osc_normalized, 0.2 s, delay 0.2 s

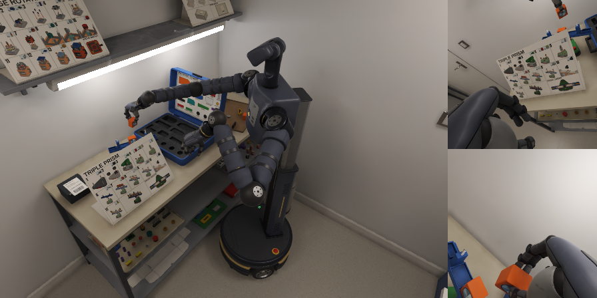R 739 -259 291, 13 -13 -98, 75 -63 19, 24, tips 16 27 124, 24 66 125, 6 66 125, -10 43 56, -22 42 51. L 438 202 388, -1 0 -100, -94 34 1, 21, tips 15 -29 125, 24 -65 125, 7 -65 125, -10 -41 66, -21 -39 60. Base. Camera 511 1147 1192, -16 -75 -64, -98 19 2

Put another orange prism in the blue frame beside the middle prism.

[-0.058, -0.002, -0.122, 0.054, 0.066, -0.232, 0.80, 0.000, 0.000, 0.000, 0.000, 0.000, 0.000, 0.000, 0.000, 0.000, 0.000, 0.000, 0.000, 0.000, 0.000, 0.000, 0.000, 0.000, 0.000, 0.000, 0.000, 0.000, 0.55, 0.000, 0.000, 0.000, 0.000, 0.000, 0.000, 0.000, 0.000, 0.000, 0.000, 0.000, 0.000, 0.000, 0.000, 0.000, 0.000, 0.000, 0.000]
